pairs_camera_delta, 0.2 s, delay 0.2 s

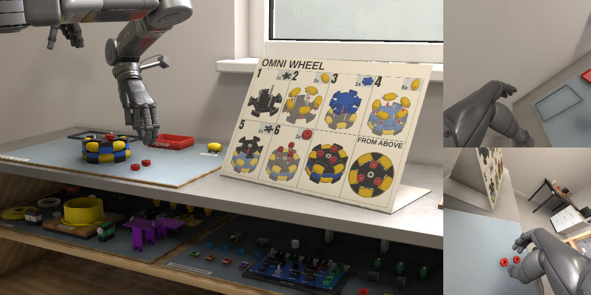R -182 -25 1386, 0 97 23, 45 20 -87, 33, tips 15 23 124, 24 71 125, 7 71 125, -10 40 66, -21 39 59. L -442 -292 1643, 1 97 22, -48 20 -86, 96, tips 15 12 123, 21 -106 124, 4 -106 125, -13 -107 122, -28 -104 102. Base. Camera 361, -1 -98 -22

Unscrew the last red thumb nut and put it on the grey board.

R: position x=-15 y=-32 z=+1 rotation rx=-0.2 ry=+21.6 rz=+4.9 thumb thumb_x=+0 thumb_y=+0 thumb_z=+0 index index_x=+0 index_y=+0 index_z=+0 middle middle_x=+0 middle_y=+0 middle_z=+0 ring ring_x=+0 ring_y=+0 ring_z=+0 little little_x=+0 little_y=+0 little_z=+0 | L: position x=+0 y=+0 z=+0 | base forward=+0 left=+0 turn_left=+0.0
